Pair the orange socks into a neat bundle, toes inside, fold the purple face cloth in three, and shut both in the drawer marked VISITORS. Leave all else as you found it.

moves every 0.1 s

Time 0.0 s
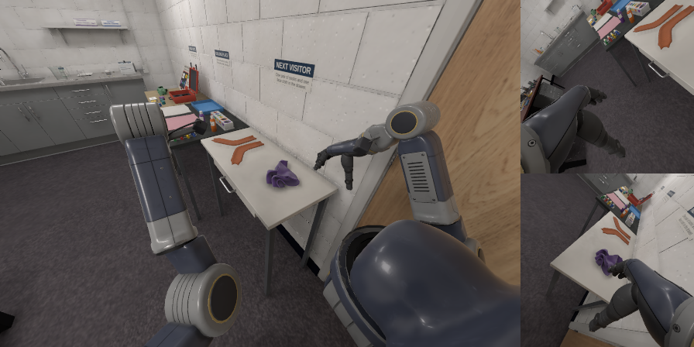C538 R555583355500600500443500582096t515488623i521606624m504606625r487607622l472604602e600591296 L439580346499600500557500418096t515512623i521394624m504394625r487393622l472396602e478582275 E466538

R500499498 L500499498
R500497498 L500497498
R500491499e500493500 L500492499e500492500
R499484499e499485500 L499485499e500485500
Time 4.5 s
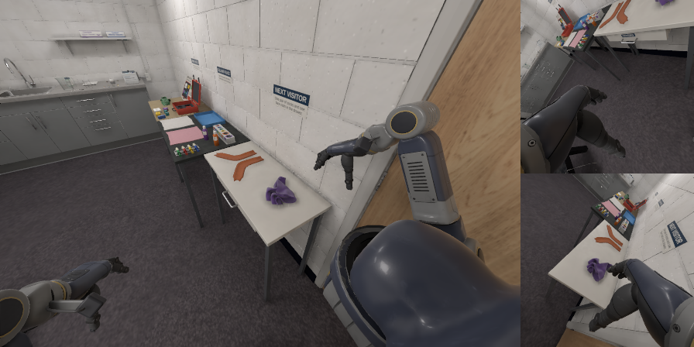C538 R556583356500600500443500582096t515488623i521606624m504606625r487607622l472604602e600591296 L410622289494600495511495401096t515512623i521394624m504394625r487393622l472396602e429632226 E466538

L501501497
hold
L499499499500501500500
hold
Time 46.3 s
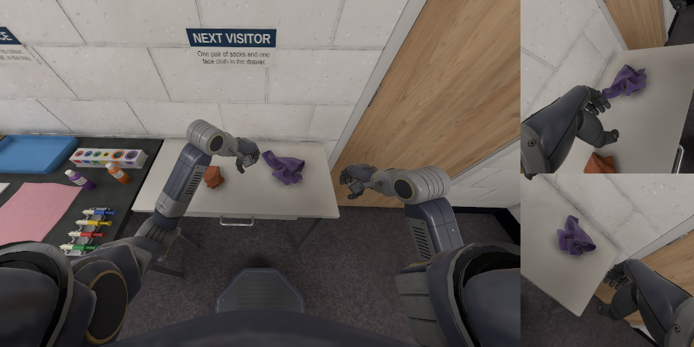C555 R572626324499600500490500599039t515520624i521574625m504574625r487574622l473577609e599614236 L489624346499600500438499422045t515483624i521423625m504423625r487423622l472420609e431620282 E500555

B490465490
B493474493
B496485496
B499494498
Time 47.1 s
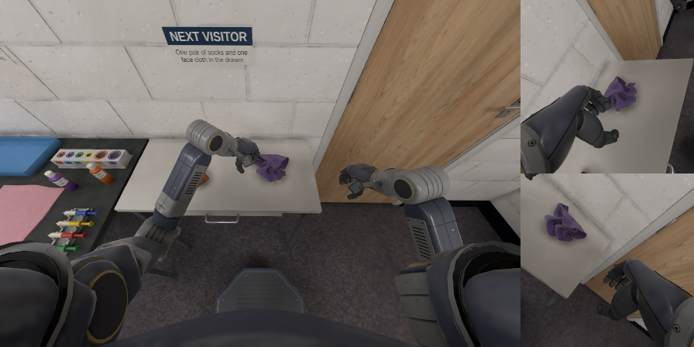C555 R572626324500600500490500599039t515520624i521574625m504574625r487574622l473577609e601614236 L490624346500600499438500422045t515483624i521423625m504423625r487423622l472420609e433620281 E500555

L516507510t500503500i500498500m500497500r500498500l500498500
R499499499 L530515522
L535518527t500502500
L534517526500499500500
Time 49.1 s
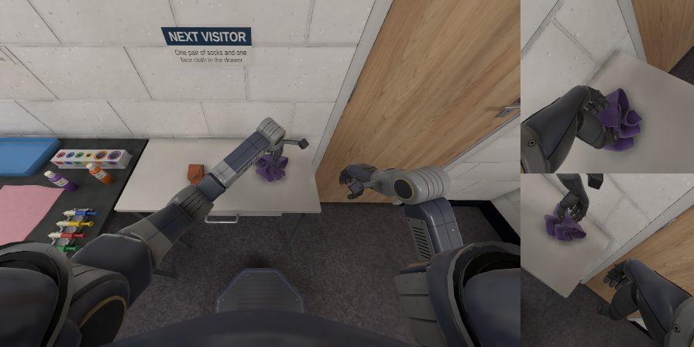C555 R572626323500600500490500599039t515520624i521574625m504574625r487574622l473577609e600614236 L517643367496599487474486404050t515486624i521421625m504420625r487421622l472419609e454607299 E500555

L498508500
L497516500
L497519500
L497517501t500495500i500504500m500504500r500505500l500505500
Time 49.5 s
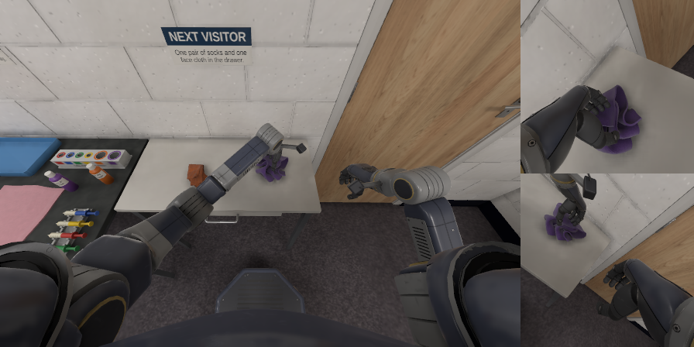C555 R572626323500600500490500599039t515520624i521574625m504574625r487574622l473577609e600614236 L517650368496599487474486404050t515485624i521421625m504420625r487421622l472419609e454609298 E500555

L498510500500500499500t500494500i500505500m500505500
Li500505500m500505500r500505500l500505500
L499497499t500496500i500505500m500505500r500506500l500505500
L499497499t500496500i500505500m500505500r500506500l500505500
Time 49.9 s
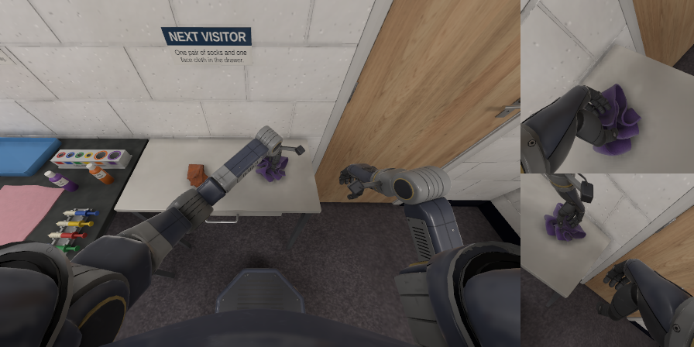C555 R572626323500600500490500599039t515520624i521574625m504574625r487574622l473577609e600614236 L516651368497599486474486404037t515479624i521428625m504427625r487428622l472426609e454610297 E500555

Li500505500m500505500r500506500l500505500
L499498500t500496500i500505500m500505500r500506500l500505500
L499497499t500496500i500505500m500505500r500506500l501505500
Lt500496500i500505500m500505500r500506500l501505500
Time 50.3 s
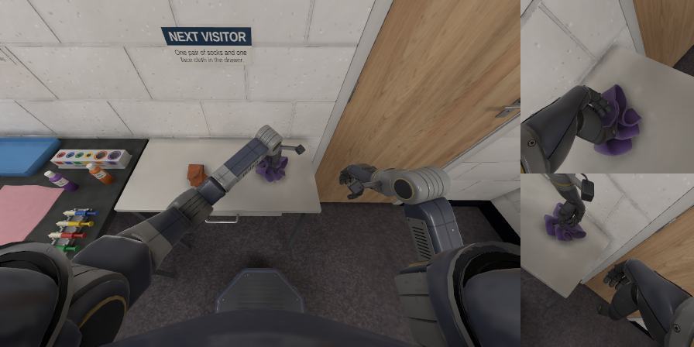C555 R572626323500600500490500599039t515520624i521574625m504574625r487574622l473577609e600614236 L516650368497599486474486404026t515475624i521434625m504433625r487436622l472432609e454610297 E500555

L499498499t500496500i500505500m500505500r500506500l500505500
L499498499t500495500i500505500m500505500r500506500l500505500
Lt500495500i500505500m500505500r500506500l500505500
L499498499t500495500i500505500m500505500r500506499l500505500
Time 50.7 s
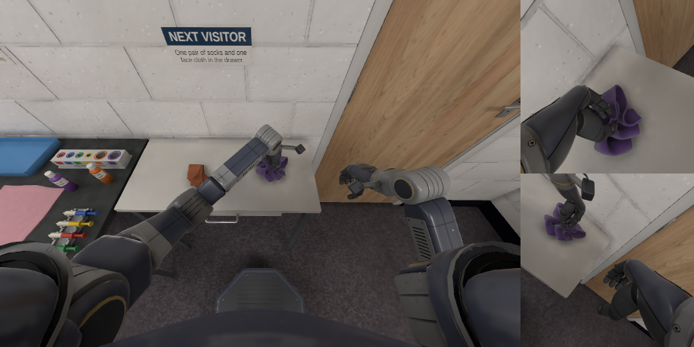C555 R572626323500600500490500599039t515520624i521574625m504574625r487574622l473577609e600614236 L516650368497599486474486404015t515469624i521440625m504440625r487443622l472438609e454609297 E500555

L499498499t500495500i500505500m500505500r500506499l500505500
L499497499t500495500i500505500m500505500r500506500l500505500
Lt500495500i500506500m500505500r500505500l500505500
L499498499t500495500i500506500m500505500r500505500l500505500
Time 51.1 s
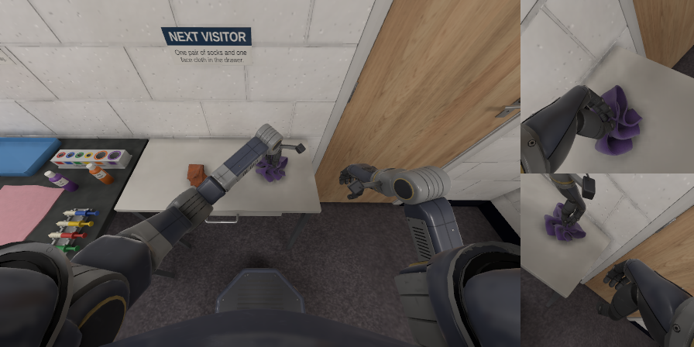C555 R572626323500600500490500599039t515520624i521574625m504574625r487574622l473577609e600614236 L516649368497599486474486404003t515464625i521446626m504446625r487450622l472445609e454609297 E500555

L499498499t500495500i500506499m500505500l500505500
L499497500t500494500i500507498m500506500l500505500
L499491502t500492499m500506499
L499485503t500490497i499506498m501503498l501503500e500491508
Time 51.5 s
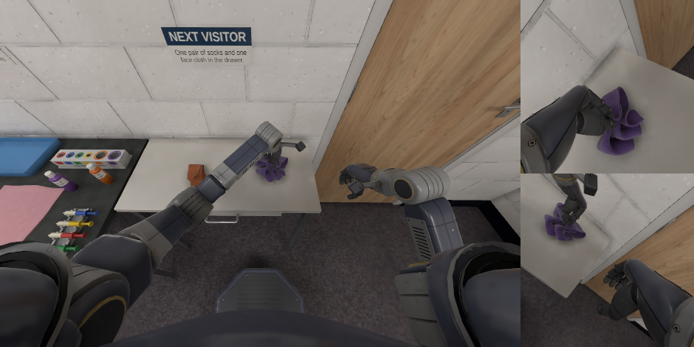C555 R572626323500600500490500599039t515520624i521574625m504574625r487574622l473577609e600614236 L516648369497599486474486404000t515463626i522448626m503449627r487452622l472450609e454609298 E500555

L500482504t502478492i498513495m501506496e500490509
L499483504t503468486i498519492m501509495
L499490502t504466484i498520491m501510495
hold
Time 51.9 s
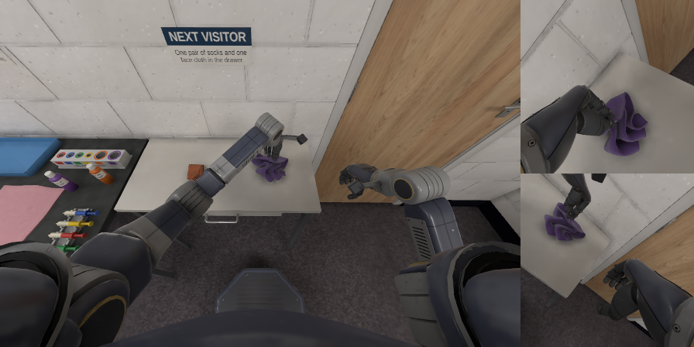C555 R572626323500600500490500599039t515520624i521574625m504574625r487574622l473577609e600614236 L516641371497599486474486404000t515462625i521450626m504449626r487452622l473452609e454605301 E500555

L499499499
hold
hold
Lm501511495
hold
L498499499
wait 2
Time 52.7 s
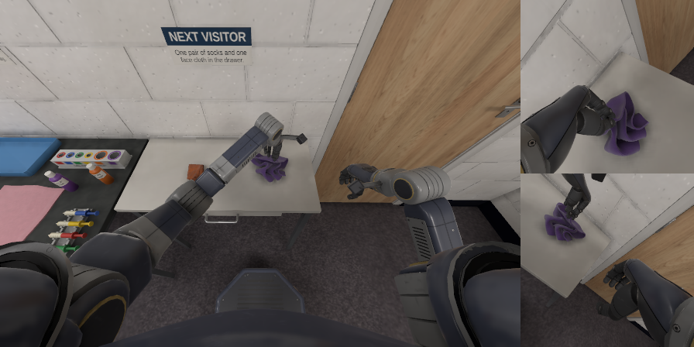C555 R572626323500600500490500599039t515520624i521574625m504574625r487574622l473577609e600614236 L516641371497599486474486404000t516462625i522450626m505449627r487452622l473452609e454605301 E500555

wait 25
L499497501
L499486512
R499500499 L498474523
R498501501 L497469528
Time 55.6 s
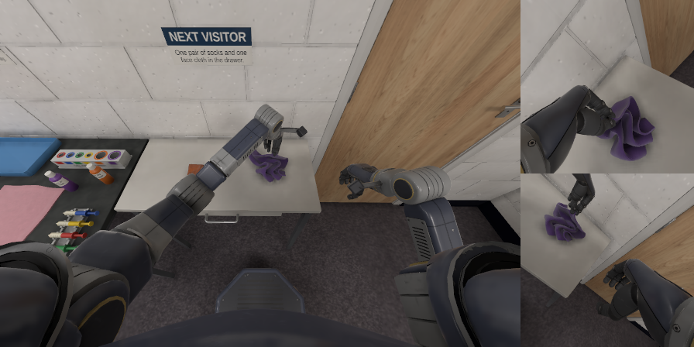C555 R572626324500600500490500599039t515520624i521574625m504574625r487574622l473577609e600615236 L516637374497599486474486404000t516462625i522450626m505449627r487452622l473452609e456600305 E500555

R496503504 L497471527
R491506511501503500500 L497475524502502499500
R486510517501507500500 L497479521504504499500
R482514524501509500500m500501500 L497484517505505499500
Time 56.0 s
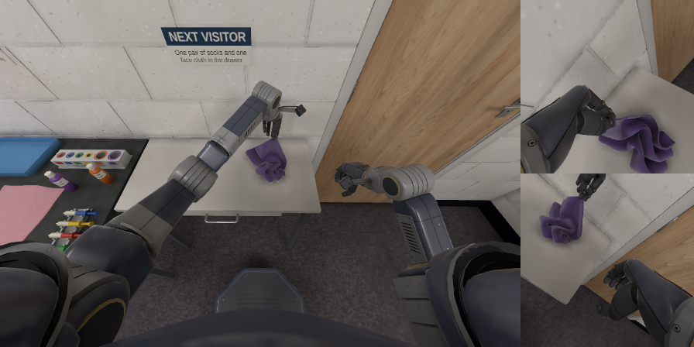C555 R568629328500600500494500600039t515519624i521574625m504574625r487574622l473577609e598616240 L515625387497599489471488405000t516461625i522450626m505449627r487452622l473452609e459590310 E500555

R479517529502509500500 L497487514505506498500
R478519530502510499500 L497488513505506498500
R477519531502510499500 L497487513505506498500
R477519531502510500500e490502532 L497488513505506498500
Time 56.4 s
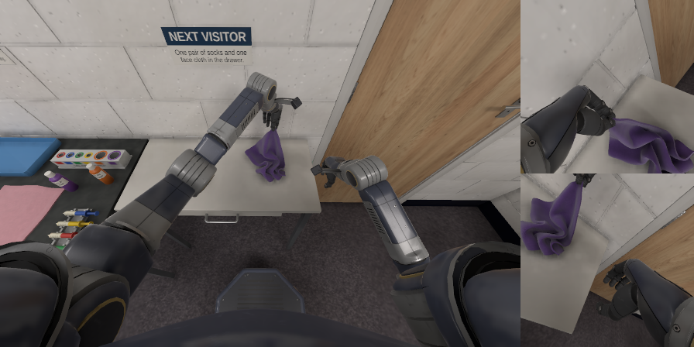C555 R560637342500600502509498600040t515519624i521574625m504575625r487574622l473577609e594619253 L515620394499600496462495408000t516461625i522450626m505448627r487452622l473452609e459587312 E500555

R479518529502509500500e491500530 L496489512505506498500
R487510518502506500500 L497492507t503467484
hold
L500499498
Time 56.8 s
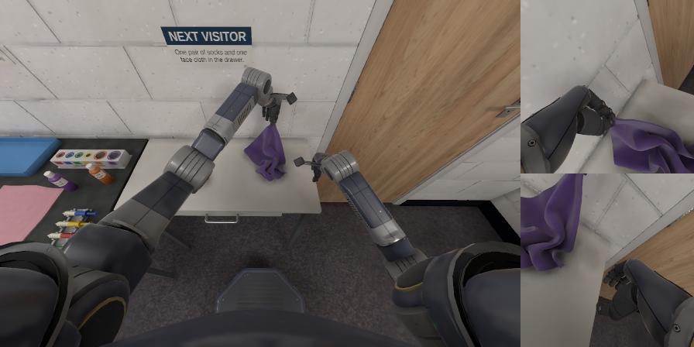C555 R554642350500600503518497598040t515519624i521574625m504575625r487574622l473577609e591619261 L514617398500600500457500410000t516461625i522450626m505448627r487452622l473452609e458585312 E500555

R500499498
hold
hold
hold
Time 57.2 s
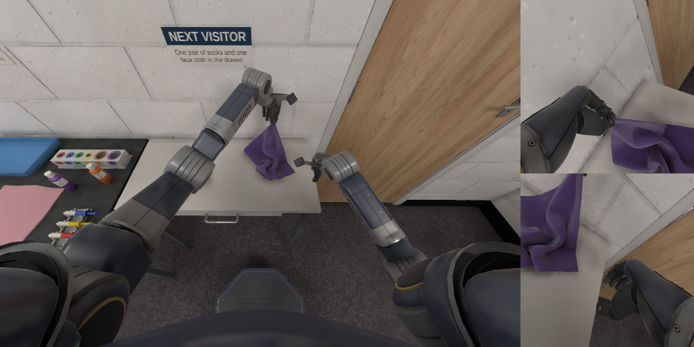C555 R554642350500600504518496598040t515519624i521574625m504575625r487574622l473577609e591619261 L514617398500600500457500410000t515460625i522450626m505448627r487452622l473452609e458585312 E500555

hold
hold
hold
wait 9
R490504507500507500500
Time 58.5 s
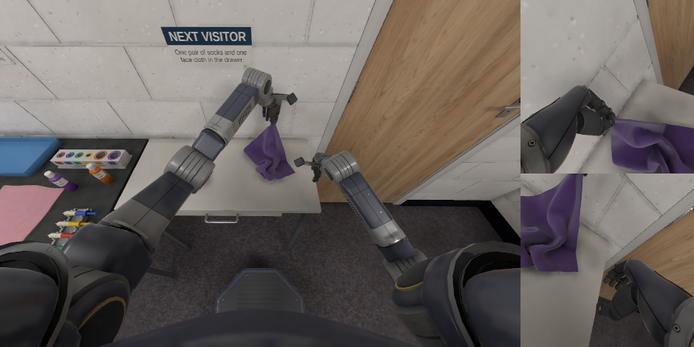C555 R554642350500600504518496598040t515519624i521574625m504575625r487574622l473577609e591619261 L514617398500600500457500410000t515460625i522450626m505448627r487452622l473452609e458585312 E500555

R481508515500514500500
R476510518500516500500
R476510518500516499500
R477510518500516499500
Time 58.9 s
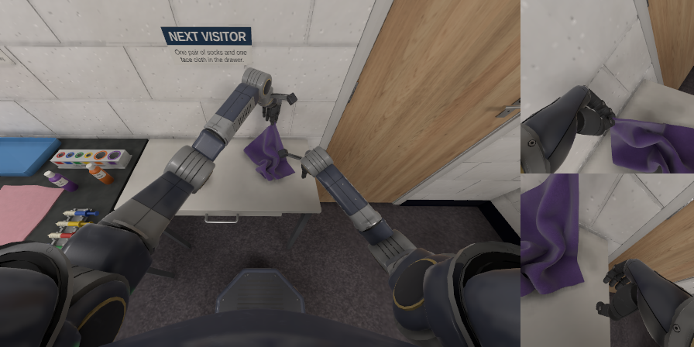C555 R545646357501600503539497592040t515519624i521574625m504575625r487574622l473577609e584618274 L514617398500600500457500410000t515460625i522450626m505448627r487452622l473452609e458585312 E500555

R478509517501516500500
R478509517501516500500
R478510517501516500500e476487532
R481512514500513500500
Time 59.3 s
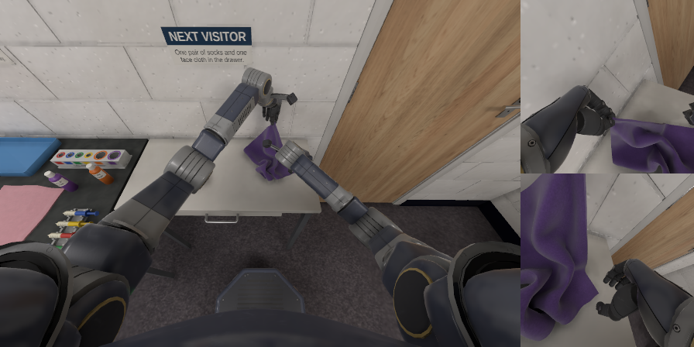C555 R536651365502600503560497580040t515519624i521574625m504575625r487574622l473577609e574614287 L514617398500600500457500410000t515460625i522450626m505448627r487452622l473452609e458585312 E500555

R486515511500510500500
R493520505
R498521501501502500500
R500514498
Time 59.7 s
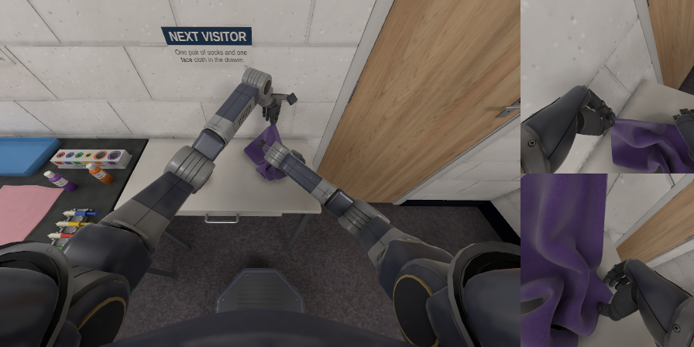C555 R532659368502600502568497573040t515519624i521574625m504575625r487574622l473577609e568613291 L514617398500600500457500410000t515460625i522450626m505448627r487452622l473452609e458585312 E500555

hold
hold
Rt501504500i500496500m500495500r500494500l500495500
hold
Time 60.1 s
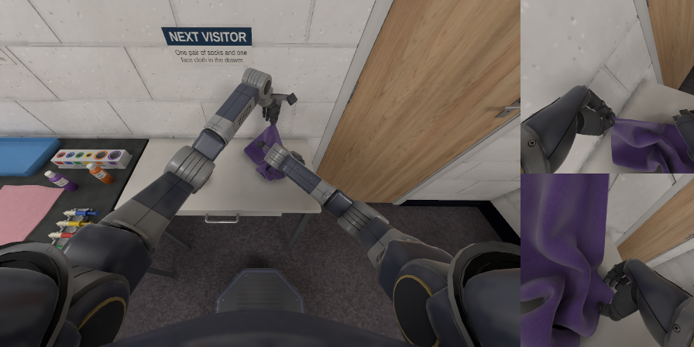C555 R532660369502600503568497573039t514520624i521573625m504574625r487573622l473576609e568614291 L514617398500600500457500410000t515460625i522450626m505448627r487452622l473452609e458585313 E500555

Ri500496500r500494500l500495500
Ri500496500m500495500r500494500l500495500
Rt501503500i500496500r500494500l500495500
Rt501499500i500496500m500495500r500494500l500495500
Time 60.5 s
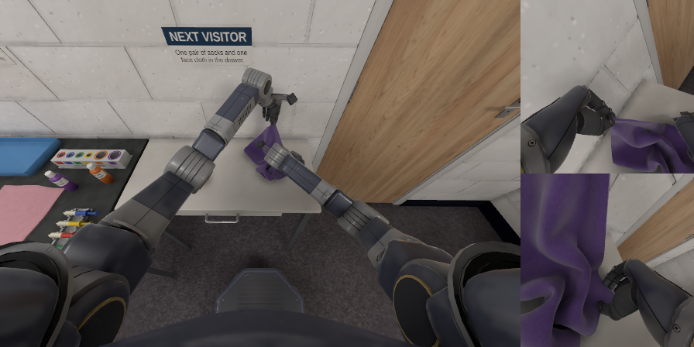C555 R532660369502600503568497573031t514522624i521568625m504567625r487565622l473569609e568614291 L514617398500600500457500410000t515460625i522450626m505448627r487452622l473452609e458585313 E500555

Ri500495500m500495500r500494500l500495500
Rm500495500r500494500l500495500
Ri500495500m500495500r500494499l500495500
Ri500495500m500495500r500494499l500495500
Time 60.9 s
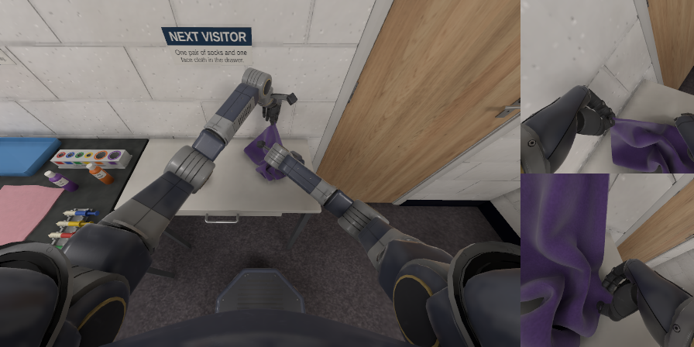C555 R532660369502600503568497573027t514521624i521564625m504562625r487558622l472563609e568614291 L514617398500600500457500410000t515460625i522450626m505448627r487452622l473452609e458585313 E500555

Ri500495500m500495500r500494500l500495500
Ri500495500m500495500r500495500l500495500
Ri500495500m500495500r500495500l500495500
Ri500495500m500495500r500495500l500495500
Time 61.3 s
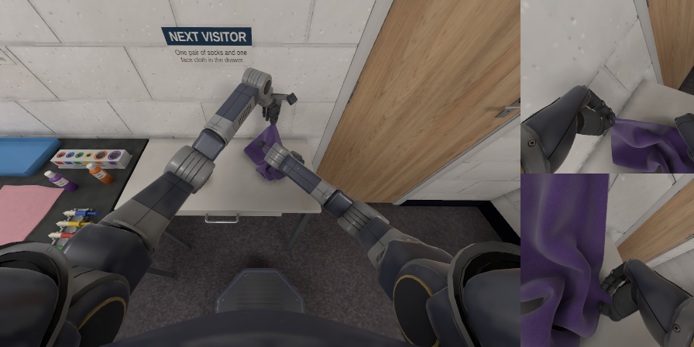C555 R532660369502600503568497573022t514521624i521558626m504556625r487551622l472557609e568614291 L514617398500600500457500410000t515460625i522450626m505448627r487452622l473452609e458585313 E500555

Ri500494500m500494500l500495500
Ri500494500m500494500l500495500
Ri500494499m500494500l500496500
Rt501504500i500496499m501499499
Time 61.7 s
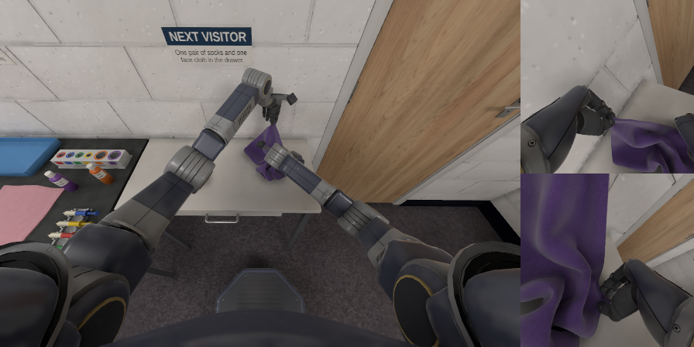C555 R532660369502600503568496573015t515520624i521552626m503550626r487547622l472551609e568614291 L514617398500600500457500410000t515460625i522450626m505448627r487452622l473452609e458585313 E500555

Rt501516498i499493497m501497498
Rt502527494i499489495m501494497
Rt503532490i498486493m501491496
Rt503527490i498487494m501491496
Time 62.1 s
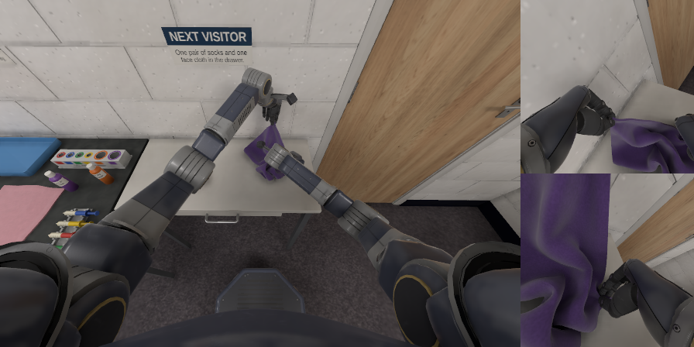C555 R532660369502600503568497573000t515531623i522545624m505547625r487547622l472549609e568614291 L514617398500600500457500410000t515460625i522450626m505448627r487452622l473452609e458585313 E500555

L500499499
Rt502526490
Rt502527490i497488494
hold
hold
Rt502527489
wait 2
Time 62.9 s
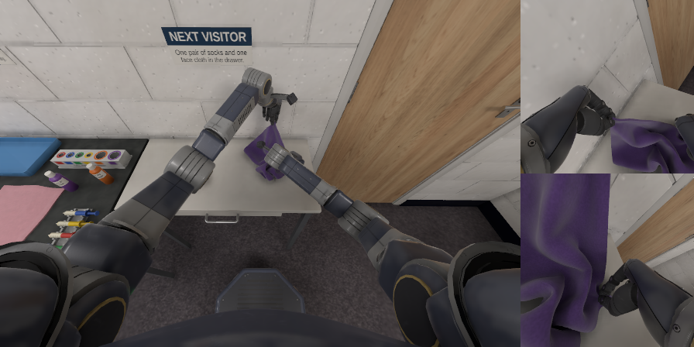C555 R532660369502600503568496573000t517533624i521542623m508548626r487547622l472549609e568614291 L514617398500600500457500410000t515460625i522450626m505448627r487452622l473452609e458585313 E500555

R499483501 L491495494
R497464503 L483491490
R496454504e502485516 L479489488
R496454502e501483518 L479488487
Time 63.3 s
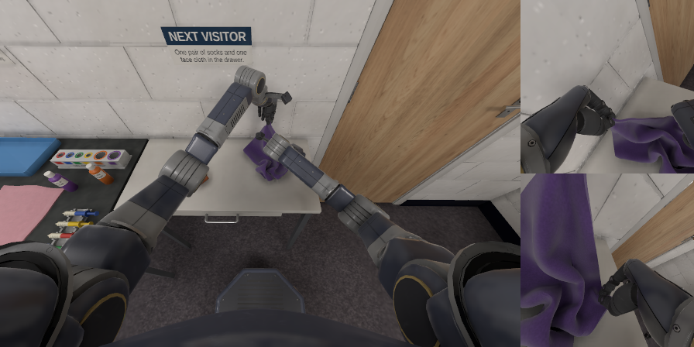C555 R531648370502600503568496574000t516533623i521542622m508548626r487547622l472549609e568610294 L508614394500600500457500409000t515460625i522450626m505448627r487452622l473452609e453589311 E500555

R497455503e499482518 L479487487
R496456504500498500500 L478487488
R496458505499493500500 L476487489499497498500
R495461506499487500500 L473486488499494496500e481506496
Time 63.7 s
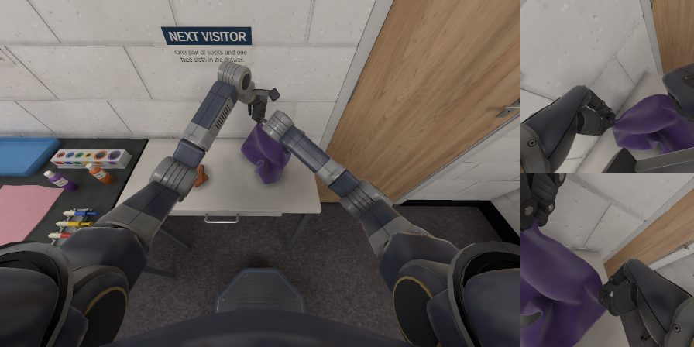C555 R529629372502600503564497577000t517533623i521542622m508548626r487547622l472549609e568603301 L499608390502600500459501409000t515460625i522450626m505448627r487452622l473452609e446593310 E500555

R494463507499481500500 L470484487498491495500e480505495
R493464508499477500500 L468482487498489494500
R493465509499475501500 L466482488498489493500
R493467509500474501500 L465482488498488493500
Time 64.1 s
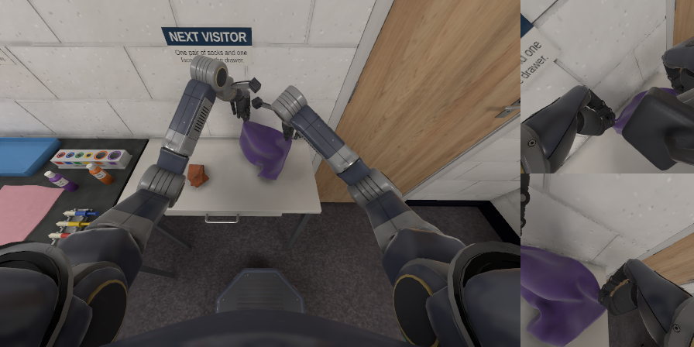C555 R527615375502600502541498591000t517533623i521542622m508547625r487547622l472549609e572596305 L487603385510600499472502404000t515460625i522450626m505448627r487452622l473452609e438596307 E500555

R493467509500474501500e510482508 L465482488498488493500
R493467509499475500500e508478510 L465482487498488493500
R493467509499475500500 L466481487497488493500
R493469508499476501500 L468483488498489493500
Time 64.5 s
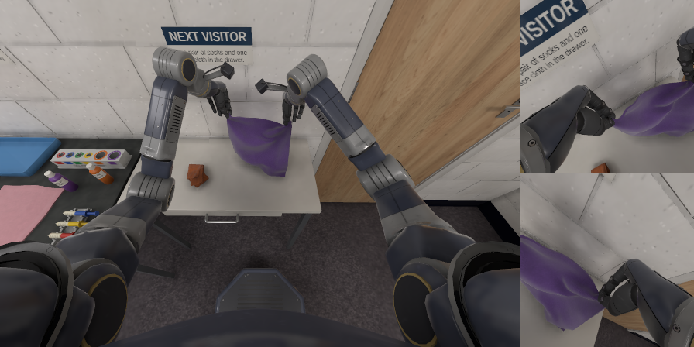C555 R524601380501600501503499600000t518533623i521542623m508547625r487547622l472549609e575587309 L472594380521598499490502401000t515460625i522450626m505448627r487452622l473452609e431598304 E500555

R496480505500485501500t501527489 L480489492499494496500
L493496497499498499500
hold
hold
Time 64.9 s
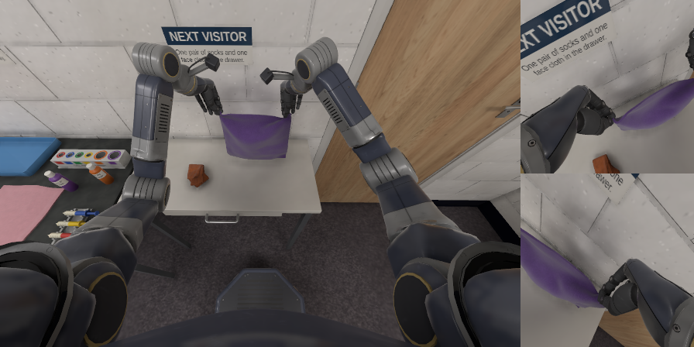C555 R522594382500600500485500599000t518534624i521542623m507547625r487547622l472549609e576584310 L465591378526597500498500400000t514457624i522450626m505453625r487452622l473452609e430598303 E500555

R501500498500500500500
R500499498
L501499498
hold
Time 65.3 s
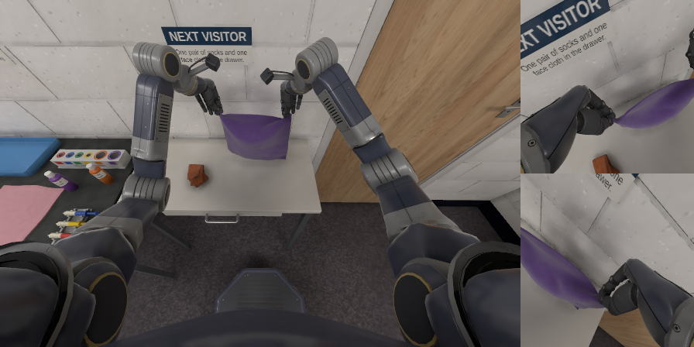C555 R522594382500600500485500599000t518534624i521542623m507547625r487547622l472549609e576584310 L466591378526597499498500400000t514457624i522450626m505453625r487452622l473452609e430598303 E500555

hold
hold
hold
hold
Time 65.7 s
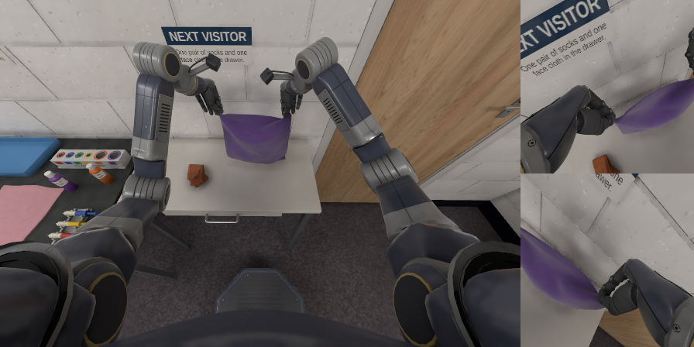C555 R522594382500600500485500599000t518534624i521542623m507547625r487547622l472549609e575584310 L466591378526597499498500400000t514457624i522450626m505453625r487452622l473452609e430598303 E500555

hold
hold
hold
hold
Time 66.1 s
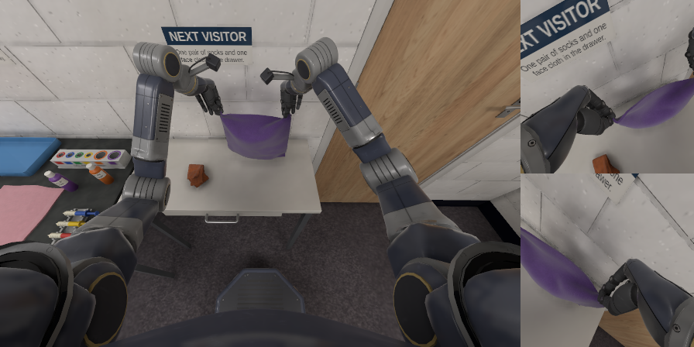C555 R522594382500600500485500599000t518534624i521542623m507547625r487547622l472549609e575584310 L466591378526597499498500400000t514457624i522450626m505453625r487452622l473452609e430598303 E500555

hold
hold
hold
hold
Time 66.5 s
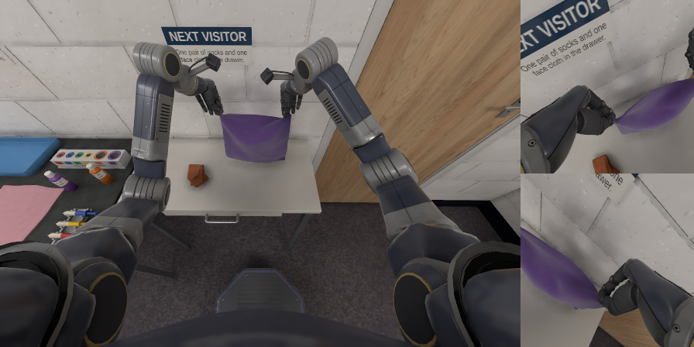C555 R522594382500600500485500599000t518534624i521542623m507547625r487547622l472549609e575584310 L466591378526597499498500400000t514457624i522450626m505453625r487452622l473452609e430598303 E500555

hold
hold
hold
hold
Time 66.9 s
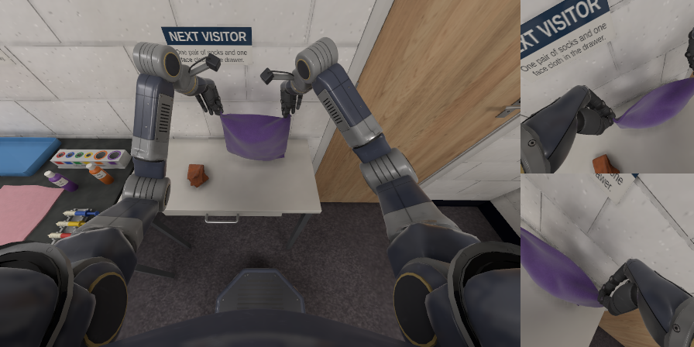C555 R522594382500600500485500599000t518534624i521542623m507547625r487547622l472549609e575584310 L466591378526597499498500400000t514457624i522450626m505453625r487452622l473452609e430598303 E500555

hold
hold
hold
hold
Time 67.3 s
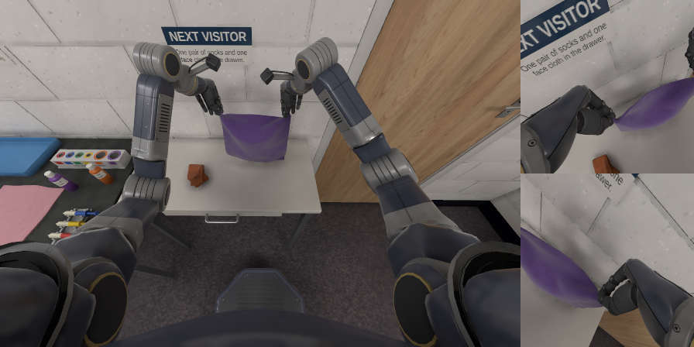C555 R522594382500600500485500599000t518534624i521543623m507547625r487547622l472549609e575584310 L466591378526597499498500400000t514457624i522450626m505453625r487452622l473452609e430598303 E500555

hold
hold
hold
hold
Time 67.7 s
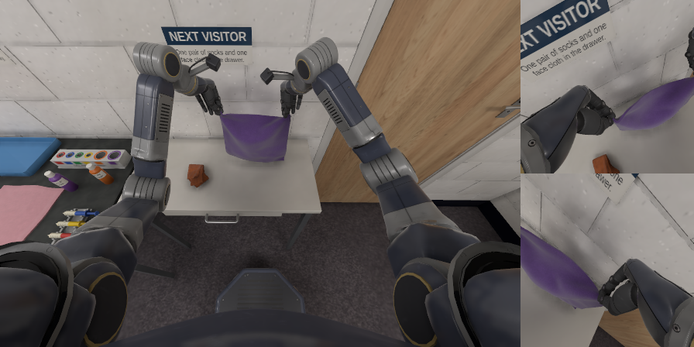C555 R522594382500600500485500599000t518534624i521543623m507547625r487547622l472549609e575584310 L466591378526597499498500400000t514457624i522450626m505453625r487452622l473452609e430598303 E500555

hold
hold
hold
hold
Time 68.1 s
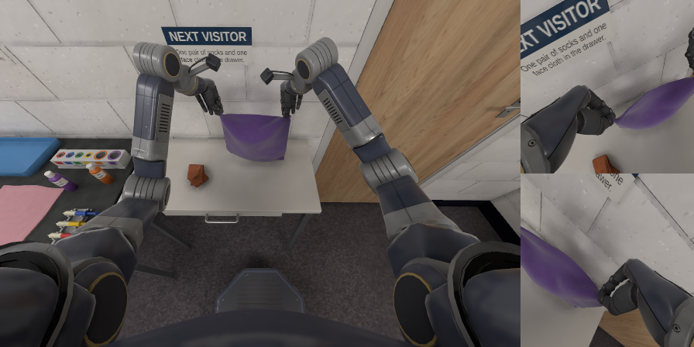C555 R522594382500600500485500599000t518534624i521543623m507547625r487547622l472549609e575584310 L466591378526597499498500400000t514457624i522450626m505453625r487452622l473452609e430598303 E500555

hold
hold
hold
hold
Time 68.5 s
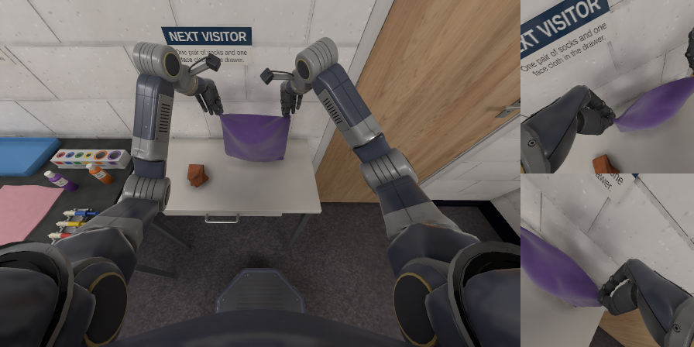C555 R522594382500600500485500599000t518534624i521543623m507547625r487547622l472549609e575584310 L466591378526597499498500400000t514457624i522450626m505453625r487452622l473452609e430598303 E500555

hold
hold
hold
hold
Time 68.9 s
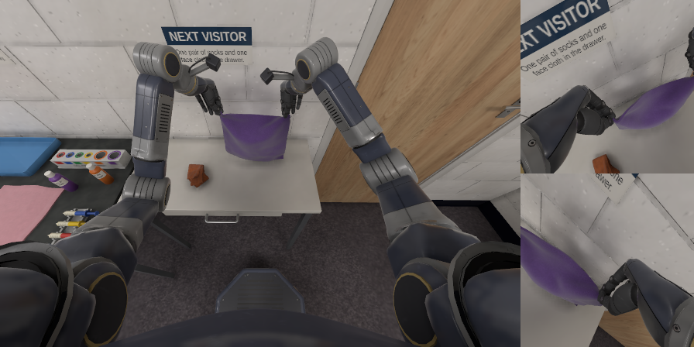C555 R522594382500600500485500599000t518534624i521543623m507547625r487547622l472549609e575584310 L466591378526597499498500400000t514457624i522450626m505453625r487452622l473452609e430598303 E500555

hold
hold
hold
hold
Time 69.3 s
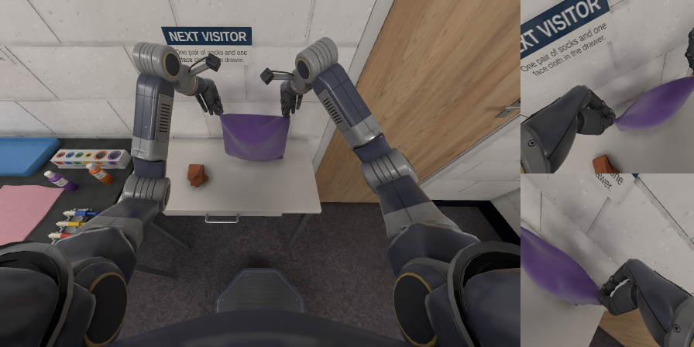C555 R522594382500600500485500599000t518534624i521543623m507547625r487547622l472549609e575584310 L466591378526597499498500400000t514457624i522450626m505453625r487452622l473452609e430598303 E500555

hold
hold
hold
hold
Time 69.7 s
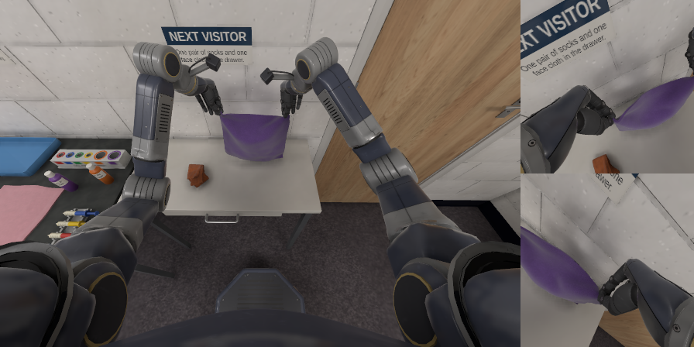C555 R522594382500600500485500599000t518534624i521543623m507547625r487547622l472549609e575584310 L466591378526597499498500400000t514457624i522450626m505453625r487452622l473452609e430598303 E500555

hold
hold
hold
hold
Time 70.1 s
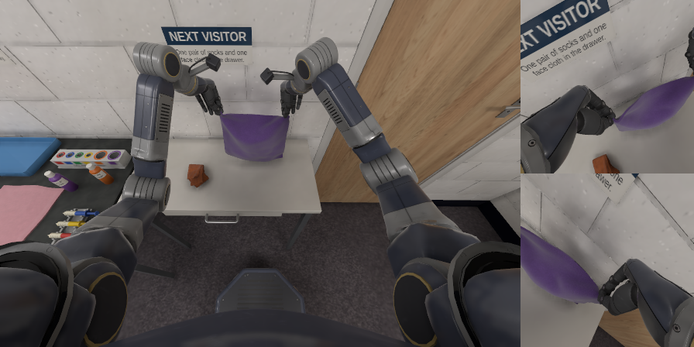C555 R522594382500600500485500599000t518534624i521543623m507547625r487547622l472549609e575584310 L466591378526597499498500400000t514457624i522450626m505453625r487452622l473452609e430598303 E500555

hold
hold
hold
hold
hold
